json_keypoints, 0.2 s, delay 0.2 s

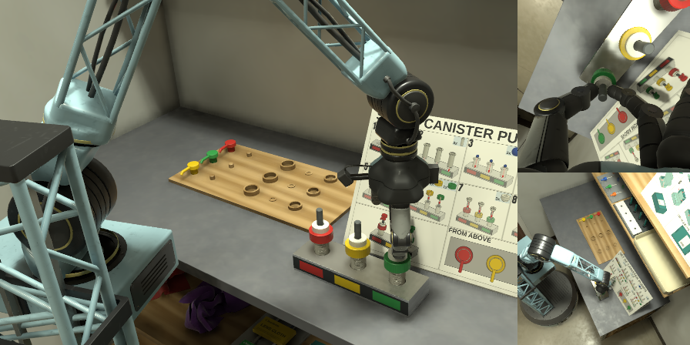R 315 -494 979, 1 0 -100, 96 27 1, 13, tips 0 -21 175, 30 125 157, 0 15 177, -30 125 157. Camera -602 -660 1637, 80 37 -48, 37 -92 -10
{"arm": {"points": [314.5, -494.2, 1098.8, 299.5, -498.6, 978.7, 331.0, -489.7, 978.9], "thumb": [0.0, -20.5, 175.1], "index": [30.3, 124.5, 157.2], "middle": [0.0, 15.5, 176.9], "ring": [-30.3, 124.6, 157.1]}}

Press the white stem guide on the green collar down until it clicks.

{"arm": {"points": [314.4, -493.7, 1087.3, 296.7, -498.9, 967.2, 333.5, -488.5, 967.4], "thumb": [0.0, -20.6, 176.2], "index": [30.3, 123.4, 158.4], "middle": [0.0, 20.8, 179.0], "ring": [-30.3, 124.7, 156.4]}}
